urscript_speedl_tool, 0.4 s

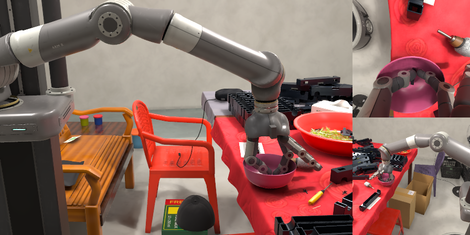R 239 483 999, 7 100 1, 99 -7 7, 1, tips 0 0 170, 30 126 156, 0 24 178, -30 126 156. Camera 514, -1 31 95, 100 2 0

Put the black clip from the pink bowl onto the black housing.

speedl(in_tool([0.000, 0.000, 0.000, 0.00, 0.00, 0.00]), a=5)
rq_move(255)
set_thumb([0.000, 0.004, -0.005])
set_index([0.000, 0.000, 0.000])
set_middle([0.000, -0.013, 0.002])
set_ring([0.000, 0.000, 0.000])
